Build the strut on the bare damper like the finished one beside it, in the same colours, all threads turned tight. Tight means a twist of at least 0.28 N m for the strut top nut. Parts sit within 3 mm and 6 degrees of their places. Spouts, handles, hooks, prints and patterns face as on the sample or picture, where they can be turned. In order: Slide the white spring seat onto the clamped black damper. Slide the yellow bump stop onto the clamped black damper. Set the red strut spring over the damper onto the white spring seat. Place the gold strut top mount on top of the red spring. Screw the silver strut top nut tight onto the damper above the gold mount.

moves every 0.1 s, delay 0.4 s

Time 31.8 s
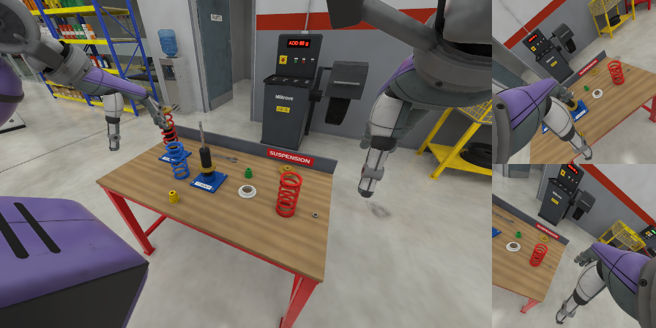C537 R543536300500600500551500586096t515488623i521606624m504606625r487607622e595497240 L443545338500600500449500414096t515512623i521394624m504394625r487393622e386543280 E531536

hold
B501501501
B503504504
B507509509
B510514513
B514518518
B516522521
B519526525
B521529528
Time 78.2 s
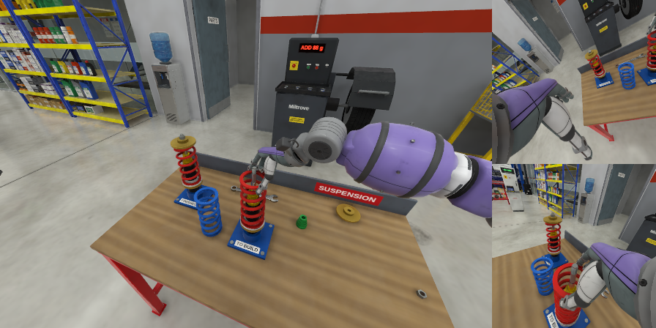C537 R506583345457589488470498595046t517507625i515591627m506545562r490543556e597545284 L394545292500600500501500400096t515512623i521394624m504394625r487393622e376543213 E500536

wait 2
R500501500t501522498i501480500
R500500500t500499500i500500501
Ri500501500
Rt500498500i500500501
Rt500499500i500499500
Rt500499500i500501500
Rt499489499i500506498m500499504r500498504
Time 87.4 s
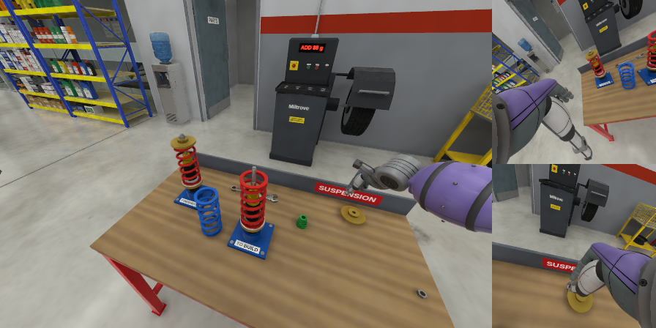C537 R593613367475596517555500583000t515539624i516555626m506543574r490540566e612549268 L394545292500600500501500400096t515512623i521394624m504394625r487393622e376543213 E500536

R519513501500506500500t500481500i499519500
R522521501500506500500t500481500i499519500
R522529501500506500500t500486500i500514500
R521532500500505500500i500508500
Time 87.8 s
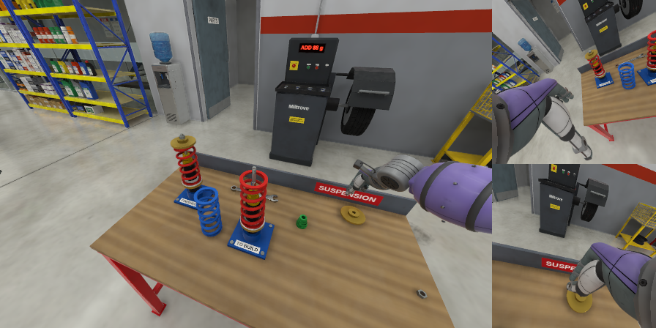C537 R595614367476596517557500582004t515533624i516560625m506543574r490540566e612549268 L394545292500600500501500400096t515512623i521394624m504394625r487393622e376543213 E500536

R517530500500504500500
R512525500500504500500
R507518501
R504512501500502499500
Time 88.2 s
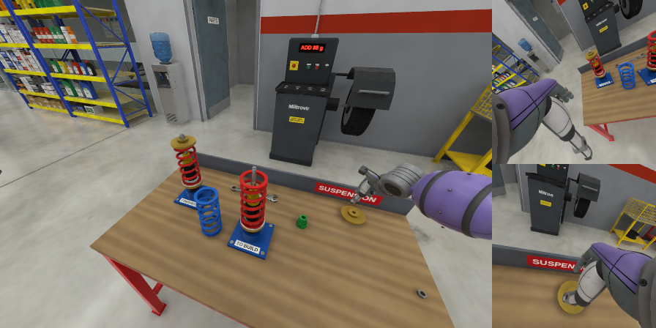C537 R604624368477595519564500577035t515512624i515582625m506543574r490540566e609554269 L394545292500600500501500400096t515512623i521394624m504394625r487393622e376543213 E500536

R502506500
hold
hold
hold
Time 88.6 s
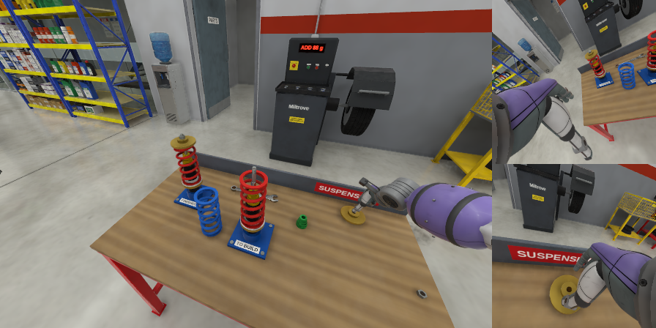C537 R609633368478595520567500574038t514510624i515583625m506543574r490540566e606558271 L394545292500600500501500400096t515512623i521394624m504394625r487393622e376543213 E500536

hold
hold
hold
R500500501
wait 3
R500506500t500502500i500498500
